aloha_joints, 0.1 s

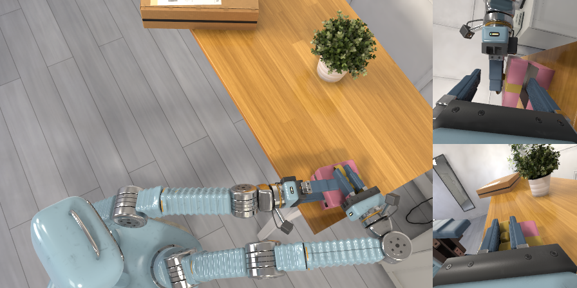R joints 52 15 -17 44 84 112 109, 399 -548 1031, 74 67 -12, 65 -74 -15, 21. L joints -71 58 7 40 -48 17 126, 342 -519 1019, 43 -90 -4, -2 4 -100, 93. Torso joints 251. Camera -18 -283 2031, 36 7 -93, 29 -96 4
[-1.233, 1.020, 0.120, 0.691, -0.842, 0.302, 2.208, 0.99, 0.908, 0.268, -0.303, 0.771, 1.474, 1.959, 1.900, 0.23, 0.251]

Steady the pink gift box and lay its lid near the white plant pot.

[-1.229, 1.025, 0.134, 0.678, -0.837, 0.313, 2.191, 1.00, 0.911, 0.274, -0.302, 0.760, 1.480, 1.960, 1.908, 0.00, 0.251]
